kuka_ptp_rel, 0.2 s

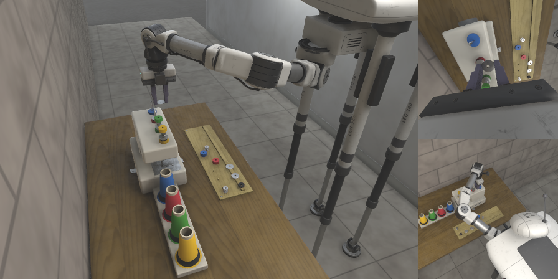R joints -35 108 86 85 72 95 38, 787 -97 256, 0 -1 -100, -100 1 0, 27. Torso joints 582. Base. Camera 949 869 775, -27 -77 -58, -94 33 0

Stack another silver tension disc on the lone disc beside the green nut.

PTP_REL {A1 0.98, A2 -0.31, A3 0.54, A4 -3.99, A5 0.62, A6 0.65, A7 3.03}
GRIP(0.0)
